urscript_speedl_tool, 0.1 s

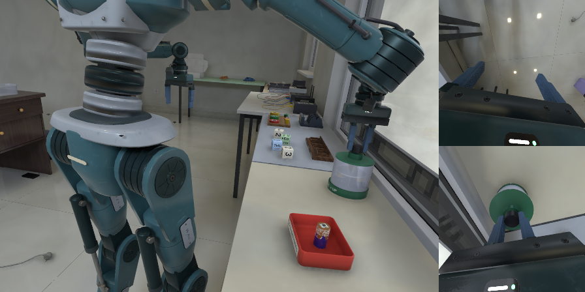R 413 227 713, 0 100 0, -97 0 25, 29. L -158 201 1102, 0 100 0, -85 0 52, 110. Base. Camera 369, 2 33 94, 100 -6 0

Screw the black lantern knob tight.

speedl(in_tool([-0.002, -0.003, 0.003, -0.01, -0.07, 2.08]), a=5) # right
rq_move(254) # right
speedl(in_tool([0.000, 0.000, 0.000, 0.00, 0.00, 0.00]), a=5) # left
rq_move(0) # left
set_base([0.000, 0.000, 0.00])
